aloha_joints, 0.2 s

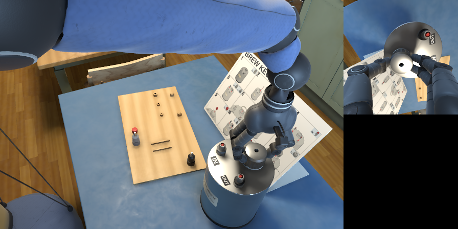R joints 118 22 -141 75 -58 35 -28, 948 -289 252, 0 0 -100, -98 20 0, 48, tips 0 -36 176, 15 35 178, -15 34 177. Torso joints 785. Base. Camera 651 -658 845, 13 67 -73, 98 -19 0
[2.064, 0.392, -2.466, 1.307, -1.004, 0.607, -0.489, 0.31, 0.000, -0.036, 0.176, 0.015, 0.035, 0.178, -0.015, 0.034, 0.177, 0.785, 0.000, 0.000, 0.000]

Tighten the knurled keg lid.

[2.029, 0.416, -2.401, 1.294, -1.062, 0.567, -0.245, 0.21, 0.000, 0.002, 0.161, 0.015, 0.004, 0.169, -0.015, 0.006, 0.168, 0.785, 0.000, 0.000, 0.000]
